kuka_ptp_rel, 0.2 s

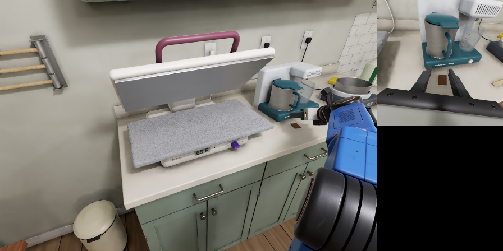R joints 103 -1 102 54 43 -68, 256 -785 74, 38 -75 -54, -90 -44 -3, 54. Camera 401 116 540, 37 -75 -55, -91 -42 -5

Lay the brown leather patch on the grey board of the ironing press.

PTP_REL {A1 0.42, A2 1.68, A3 1.09, A4 2.97, A5 -1.32, A6 -5.33}
